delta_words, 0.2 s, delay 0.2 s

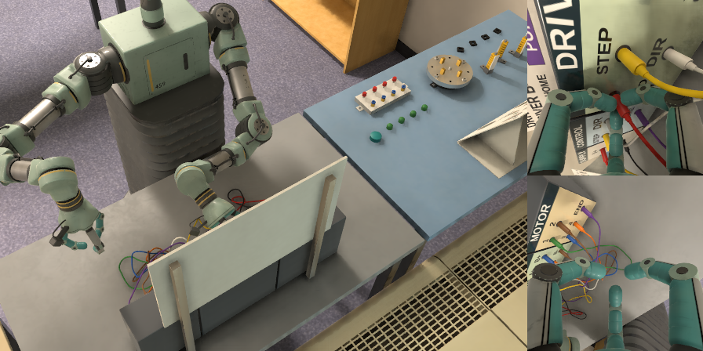R -382 1228 713, 18 97 -19, -66 26 70, 26, tips 0 -21 133, 18 11 132, -18 11 132. L -7 1338 787, 65 42 -63, -65 75 -17, 12, tips 0 16 132, 6 -3 127, -18 -8 133. Base. Camera 2317, 3 79 61, 100 -3 0

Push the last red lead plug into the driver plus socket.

Rt500500499i500500500m501500500 L left 8 down 1 away 13 tipaway 0 open 12t500504500i511494505m499498500 B500500500
